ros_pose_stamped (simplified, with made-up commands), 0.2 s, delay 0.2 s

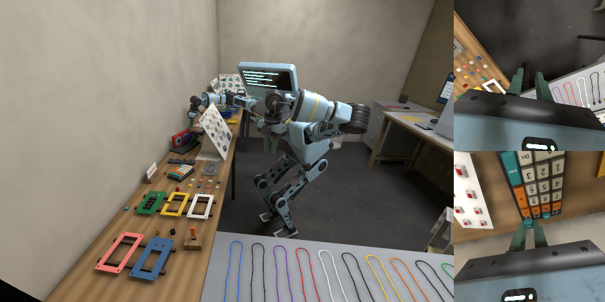R 559 -568 58, 22 -15 -96, 54 84 -1, 17. L 433 383 252, -1 0 -100, -34 94 0, 26. Base. Camera 891 1027 645, -33 -82 -46, -92 38 -1
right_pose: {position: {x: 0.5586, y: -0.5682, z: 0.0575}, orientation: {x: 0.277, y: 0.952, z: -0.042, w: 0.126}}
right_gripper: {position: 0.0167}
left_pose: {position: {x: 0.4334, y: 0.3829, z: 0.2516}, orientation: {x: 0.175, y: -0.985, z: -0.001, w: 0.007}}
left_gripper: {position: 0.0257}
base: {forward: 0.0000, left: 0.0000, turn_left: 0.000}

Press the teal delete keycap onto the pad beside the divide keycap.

right_pose: {position: {x: 0.5574, y: -0.5676, z: 0.0479}, orientation: {x: 0.273, y: 0.953, z: -0.041, w: 0.122}}
right_gripper: {position: 0.0000}
base: {forward: 0.0000, left: 0.0002, turn_left: 0.000}
